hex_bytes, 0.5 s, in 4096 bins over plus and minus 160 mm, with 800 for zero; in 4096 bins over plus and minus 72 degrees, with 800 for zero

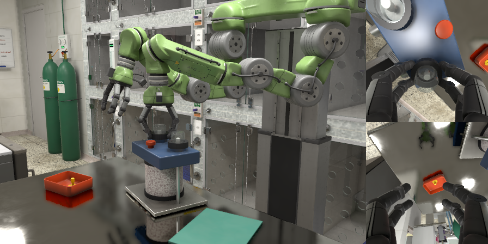R -244 176 1158, -30 94 -17, 48 0 -88, 59, tips 18 -38 147, 18 37 147, -18 38 147, -18 -37 147. L -73 231 1023, 1 100 0, -100 1 -6, 43, tips 19 29 146, 18 -30 147, -18 -28 146, -18 27 146. Base. Camera 1315, 0 19 98, 100 0 0

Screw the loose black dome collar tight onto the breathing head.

80080080080080080086A8008008008008008008008008008008008008027FE8057FF7FDE8AC74800800800800800800800800800800800800800800800
